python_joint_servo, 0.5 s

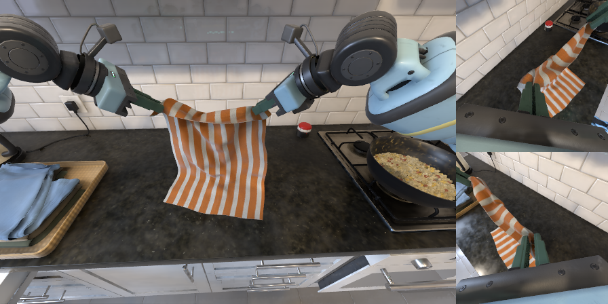R joints 104 40 -63 112 77 -72 17, 518 -77 1220, 52 53 -67, 79 -60 13, 10. L joints 118 58 -80 112 95 -59 -6, 522 174 1221, 51 -54 -67, -83 -51 -22, 3. Torso joints 482. Base. Head 0 42. Camera 143 0 1410, 74 0 -67, 0 -100 0
right.servo_j([1.815, 0.696, -1.092, 1.960, 1.349, -1.259, 0.291])
right.gripper.move(0.010)
left.servo_j([2.058, 1.004, -1.401, 1.955, 1.656, -1.022, -0.103])
left.gripper.move(0.003)
torso.move(0.482)
base.move(0.000, 0.000, 0.000)
head.move(0.001, 0.732)

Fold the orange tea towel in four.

right.servo_j([1.745, 0.657, -1.137, 1.841, 1.271, -1.189, 0.205])
right.gripper.move(0.005)
left.servo_j([1.975, 0.933, -1.437, 1.842, 1.572, -0.963, -0.148])
left.gripper.move(0.000)
